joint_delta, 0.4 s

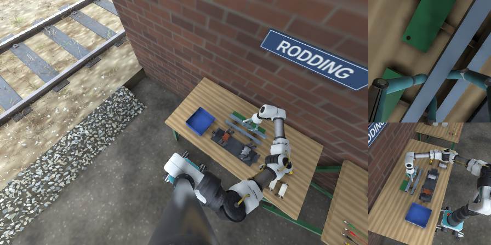R joints 72 28 -76 52 -106 84 22, 676 -197 64, 0 0 -100, -100 0 0, 41, tips 0 -11 202, 27 21 200, -27 21 200. Torso joints 470. Base. Camera 26 26 1119, 28 22 -93, 61 -79 -1

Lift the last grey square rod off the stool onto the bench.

R483491497479495476490485t500517494i499490499m501490499 B500500500
